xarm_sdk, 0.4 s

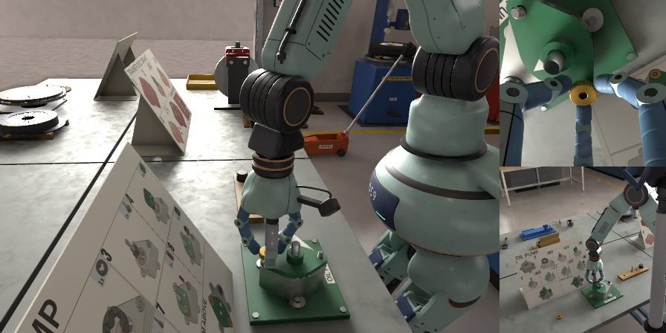R 360 239 83, 0 0 -100, 88 47 0, 27, tips 0 -21 146, 19 11 146, -18 12 146. Base. Camera 416 678 456, -5 -89 -45, -100 4 2
arm.set_servo_cartesian([359.6, 239.0, 83.1, -179.9, -0.2, 118.0])
arm.set_gripper_position(163)
arm.move_thumb(0.0, -21.0, 145.7)
arm.move_index(19.3, 11.3, 145.8)
arm.move_middle(-18.1, 11.6, 146.1)
base.move(0.0, 0.0, 0.0)

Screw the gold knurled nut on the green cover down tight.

arm.set_servo_cartesian([359.5, 238.9, 93.2, -179.9, -0.3, 118.0])
arm.set_gripper_position(210)
arm.move_thumb(0.0, -25.9, 146.7)
arm.move_index(22.7, 13.2, 146.9)
arm.move_middle(-21.1, 12.6, 146.1)
base.move(0.0, 0.1, 0.0)
